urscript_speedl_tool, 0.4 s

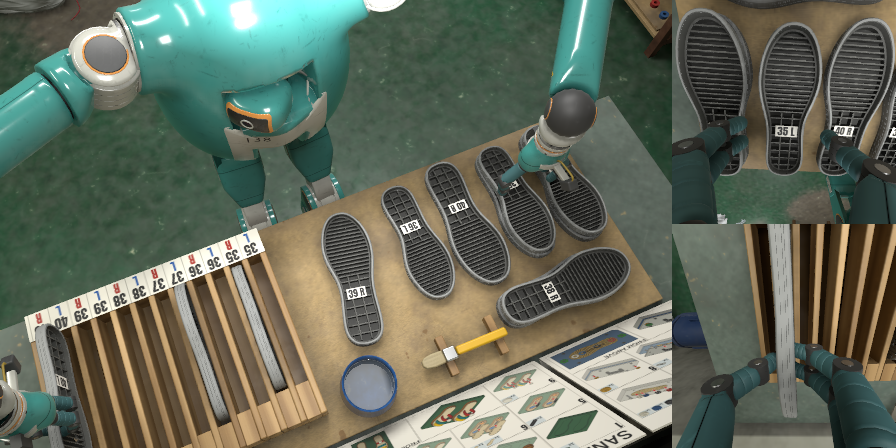R -442 934 54, -1 100 -5, 92 3 39, 5, tips 0 -12 144, 12 11 145, -12 10 145. L 337 1010 495, -1 100 1, -92 0 -39, 80, tips 0 49 145, 12 -48 147, -12 -48 147. Base. Camera 1118, -2 93 38, 100 2 0

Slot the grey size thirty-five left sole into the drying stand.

speedl(in_tool([0.000, -0.001, 0.023, 0.00, 0.00, 0.00]), a=5) # right
rq_move(255) # right
set_thumb([0.000, 0.000, 0.000]) # right
set_index([0.000, 0.000, 0.000]) # right
set_middle([0.000, 0.000, 0.000]) # right
speedl(in_tool([0.000, 0.000, 0.000, 0.00, 0.00, 0.00]), a=5) # left
rq_move(94) # left
set_thumb([0.000, 0.000, 0.000]) # left
set_index([0.000, 0.000, 0.000]) # left
set_middle([0.000, 0.000, 0.000]) # left
set_base([0.000, 0.000, 0.000])
